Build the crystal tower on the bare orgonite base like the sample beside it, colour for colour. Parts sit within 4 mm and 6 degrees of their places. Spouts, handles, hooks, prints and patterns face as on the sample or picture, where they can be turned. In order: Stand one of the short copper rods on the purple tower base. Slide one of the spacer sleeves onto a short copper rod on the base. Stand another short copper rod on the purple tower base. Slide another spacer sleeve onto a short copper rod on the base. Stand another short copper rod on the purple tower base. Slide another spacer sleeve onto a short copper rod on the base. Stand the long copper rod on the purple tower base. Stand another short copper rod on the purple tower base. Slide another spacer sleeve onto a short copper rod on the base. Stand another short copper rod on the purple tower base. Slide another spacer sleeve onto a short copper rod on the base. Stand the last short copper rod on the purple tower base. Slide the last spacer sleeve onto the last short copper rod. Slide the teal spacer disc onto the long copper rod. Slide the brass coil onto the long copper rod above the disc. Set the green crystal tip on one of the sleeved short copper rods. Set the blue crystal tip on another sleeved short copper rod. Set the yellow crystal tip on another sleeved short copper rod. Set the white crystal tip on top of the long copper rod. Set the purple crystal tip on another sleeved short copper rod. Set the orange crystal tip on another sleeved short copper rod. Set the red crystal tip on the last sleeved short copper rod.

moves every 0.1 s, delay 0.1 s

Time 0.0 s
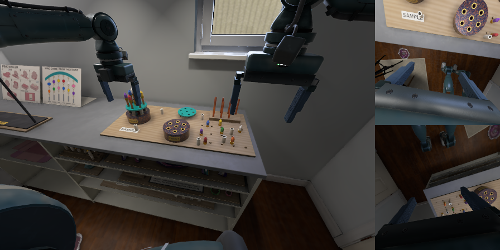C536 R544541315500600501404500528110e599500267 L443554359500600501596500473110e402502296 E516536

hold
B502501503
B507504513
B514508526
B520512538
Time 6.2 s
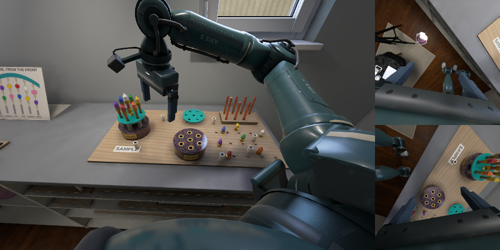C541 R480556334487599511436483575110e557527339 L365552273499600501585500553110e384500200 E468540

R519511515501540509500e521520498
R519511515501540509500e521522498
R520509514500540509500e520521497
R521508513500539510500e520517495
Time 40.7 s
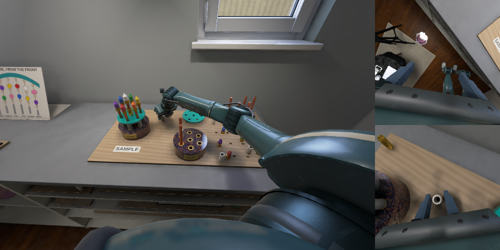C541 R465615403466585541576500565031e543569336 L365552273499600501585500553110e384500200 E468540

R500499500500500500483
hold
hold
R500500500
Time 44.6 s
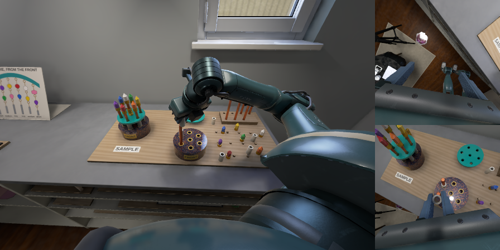C541 R495573343472585544584500554019e579555333 L365552273499600501585500553110e384500200 E468540

R497508504
R499508501
R500506500
hold
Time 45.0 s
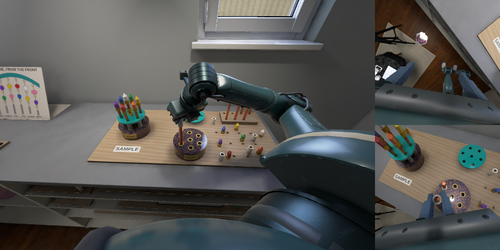C541 R494576345472585544584500554019e578557332 L365552273499600501585500553110e384500200 E468540

hold
hold
R500508500
R500519500
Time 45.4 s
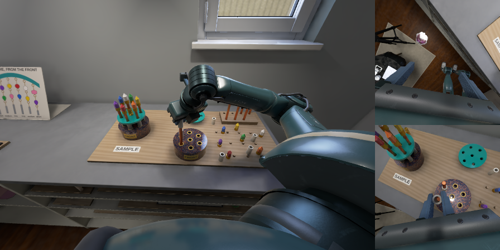C541 R494578345471585544584500554019e579558332 L365552273499600501585500553110e384500200 E468540

R500532499e509508494
R500539499
R500541499
R500538500
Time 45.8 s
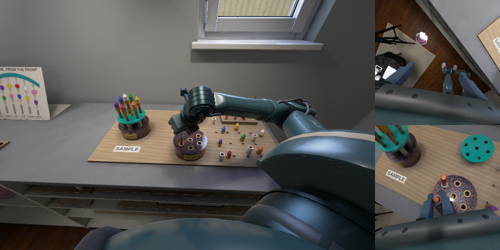C541 R494591345472585545584500554019e581561330 L365552273499600501585500553110e384500200 E468540

R500528500
R500518500
R501509499
hold
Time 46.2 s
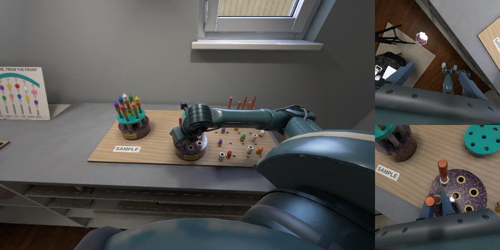C541 R494602345471585545584500554019e583565328 L365552273499600501585500553110e384500200 E468540

hold
R500501500499500500513
hold
hold
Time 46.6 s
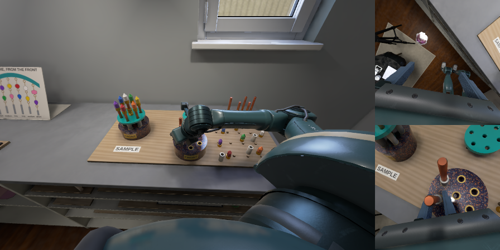C541 R494602345471585544584500554028e583565327 L365552273499600501585500553110e384500200 E468540

hold
hold
hold
R500493500
R500485500
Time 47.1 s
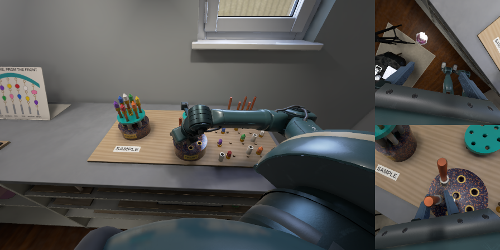C541 R494602345471585544584500554032e583565327 L365552273499600501585500553110e384500200 E468540

R500474500
R500465500
R500457500
R499455500
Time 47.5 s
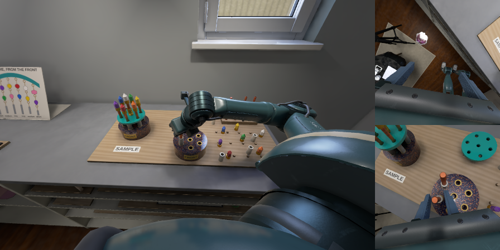C541 R494587345471585544584500554032e581561330 L365552273499600501585500553110e384500200 E468540

R499457500
R499461501
R500470501
R500480501e494489504
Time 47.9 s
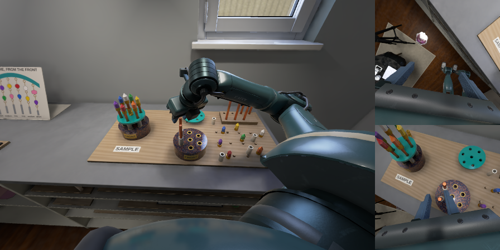C541 R493572345471585544584500554032e578556333 L365552273499600501585500553110e384500200 E468540

R500490500
hold
hold
hold
B498498498
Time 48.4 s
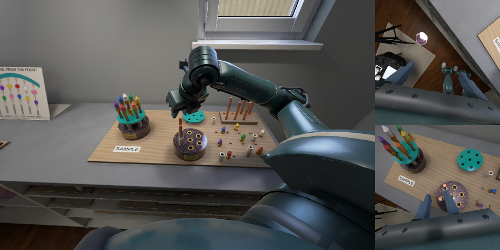C541 R494568345471585544584500554032e576553334 L365552273499600501585500553110e384500200 E468540

B492493495
B485485489
R502499500 B477478483
B471473479
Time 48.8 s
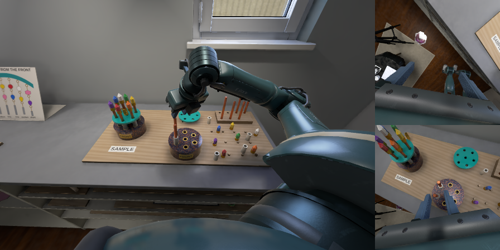C541 R494569345471585544584500554032e574554335 L365552273500600501585500553110e383500200 E468540

B467469476
B465467475
B465468475
B468470477
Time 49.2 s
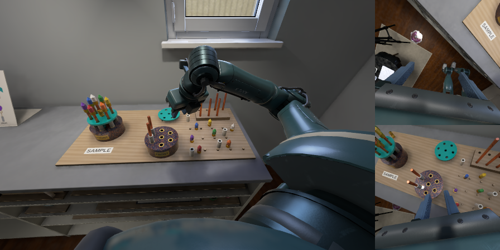C541 R494568345471585544584500554032e572553335 L365552273499600501585500553110e382500200 E468540

B474475480
B480481485
B487488491
hold
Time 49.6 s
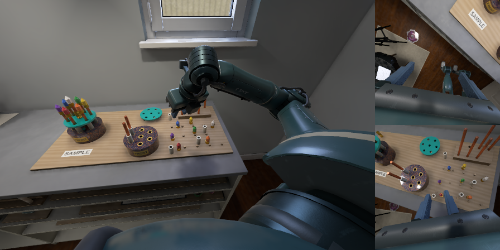C541 R493568345471585544584501554032e574553334 L365552273499600501585500553110e383500200 E468540

hold
hold
hold
hold
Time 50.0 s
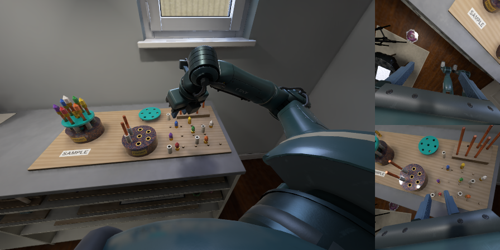C541 R494568345471585544584500554032e576553334 L365552273499600501585500553110e384500200 E468540

hold
hold
R502502508500501500500
R506504518
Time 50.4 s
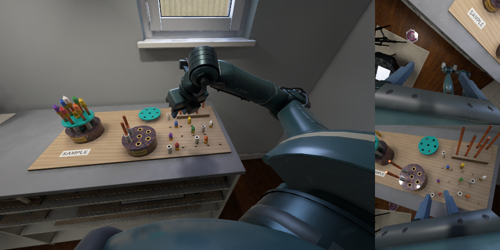C541 R494568345471585544584500554032e576553334 L365552273499600501585500553110e384500200 E468540

R510506531500502500500
R513507540500503500500
R515509546500504500500
R515510548501504500500
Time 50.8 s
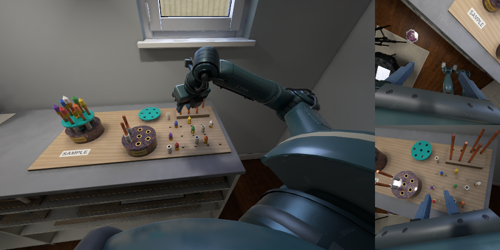C541 R498571359473585545586500551032e581554332 L365552273499600501585500553110e384500200 E468540

R516510549501504500500
R516510549500504500500
R516509550500505500500
R515510550501505500500
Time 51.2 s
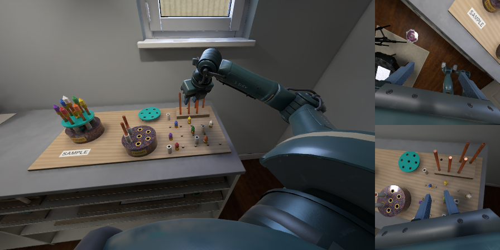C541 R505575380476585546589501546032e584555330 L365552273499600501585500553110e384500200 E468540

R515510550501504500500
R515510549501504500500
R514508547501504500500
R513508543501504500500
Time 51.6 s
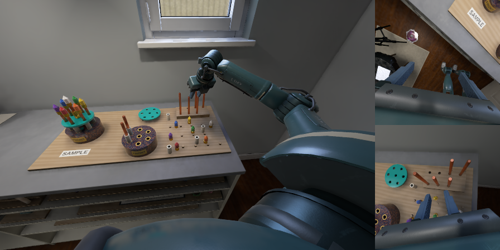C541 R512579401479585548592500540032e581556331 L365552273499600501585500553110e384500200 E468540

R510506534
R507504524501502500500
R503501512
R500500504
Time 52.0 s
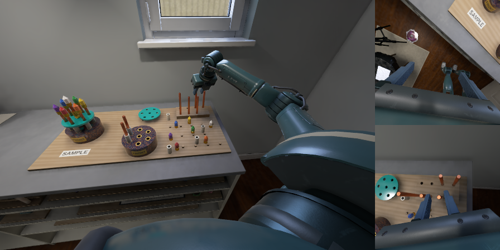C541 R516582414480585549593500537032e576556334 L365552273499600501585500553110e384500200 E468540

hold
hold
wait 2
R500508500
R499517500499500500500
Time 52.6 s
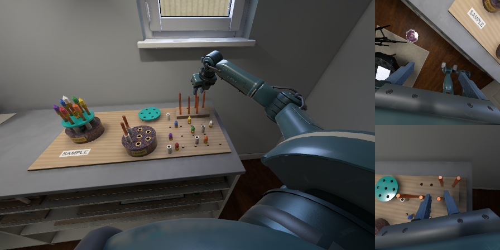C541 R516582414480584550593500537032e575556334 L365552273499600501585500553110e384500200 E468540

R499524500
R499524500
R500524499
R501519500
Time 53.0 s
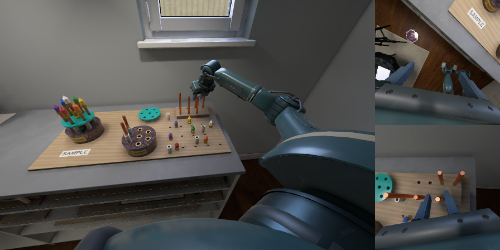C541 R515591414480585549593500537032e575559333 L365552273499600501585500553110e384500200 E468540

R501512500
hold
hold
R499499500500500500468
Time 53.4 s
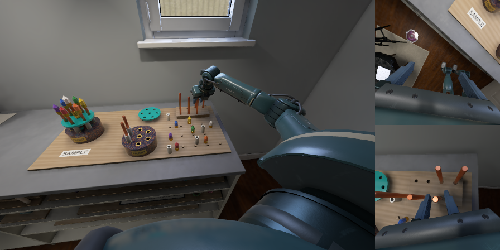C541 R516595414481585549593500537032e576561332 L365552273499600501585500553110e384500200 E468540

hold
hold
hold
hold
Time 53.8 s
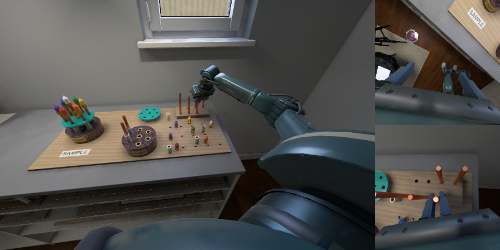C541 R515595414481585549593500537011e576561333 L365552273499600501585500553110e384500200 E468540

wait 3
R500491500
R500479500
R500463500
R497455497501499500500
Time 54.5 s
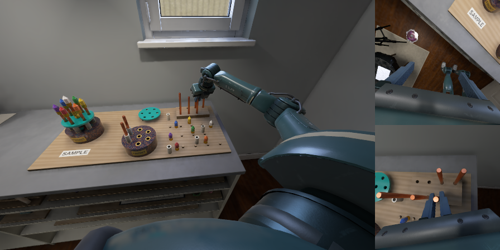C541 R515592414481585549593500537011e575560333 L365552273499600501585500553110e384500200 E468540

R486460484501497500500
R474472471500494500500
R464487465500491500500
R458496465500490500500
